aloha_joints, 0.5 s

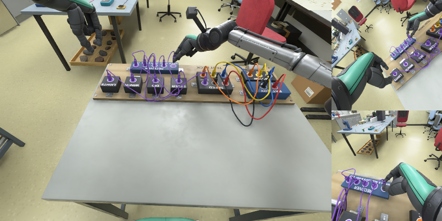R joints 90 30 -82 69 76 -38 59, 717 -40 73, 6 62 -78, 100 -9 0, 2, tips 13 35 125, 16 59 126, 6 45 64, -10 43 57, -22 41 52. L joints 123 59 -97 104 89 -67 33, 561 196 203, -4 -6 -100, -97 26 2, 13, tips 15 -27 124, 15 -67 125, 7 -43 74, -10 -40 66, -22 -39 59. Torso joints 199. Base. Head 0 40. Camera 162 0 401, 64 0 -77, 0 -100 0
[2.145, 1.034, -1.686, 1.813, 1.550, -1.171, 0.584, 0.13, 0.015, -0.027, 0.124, 0.015, -0.067, 0.125, 0.007, -0.043, 0.074, -0.010, -0.040, 0.066, -0.022, -0.039, 0.059, 1.568, 0.526, -1.437, 1.201, 1.322, -0.659, 1.038, 0.02, 0.013, 0.035, 0.125, 0.016, 0.059, 0.126, 0.006, 0.045, 0.064, -0.010, 0.043, 0.057, -0.022, 0.041, 0.052, 0.199, 0.000, 0.000, 0.000, 0.000, 0.697]

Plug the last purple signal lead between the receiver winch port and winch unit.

[2.145, 1.034, -1.686, 1.813, 1.550, -1.170, 0.584, 0.13, 0.015, -0.027, 0.124, 0.014, -0.067, 0.125, 0.007, -0.044, 0.074, -0.010, -0.040, 0.066, -0.021, -0.039, 0.059, 1.605, 0.534, -1.504, 1.261, 1.200, -0.688, 1.274, 0.00, 0.015, 0.045, 0.122, 0.017, 0.050, 0.124, 0.006, 0.045, 0.064, -0.010, 0.042, 0.057, -0.021, 0.041, 0.052, 0.199, 0.000, 0.000, 0.000, 0.003, 0.695]
